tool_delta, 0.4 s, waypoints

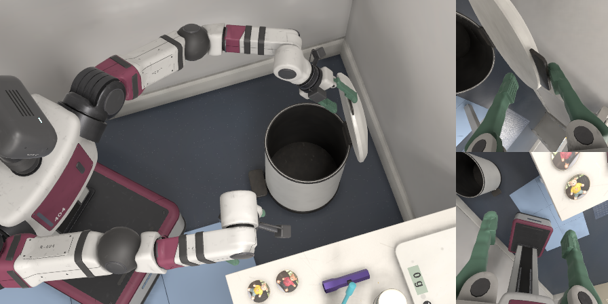R -43 1475 334, 2 100 0, -48 1 -88, 100. L 200 1712 732, 67 73 -17, 74 -65 15, 49. Camera 2313, -5 94 33, 100 5 0

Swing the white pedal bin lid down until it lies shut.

R500500500500500500500 L492408465503472499499
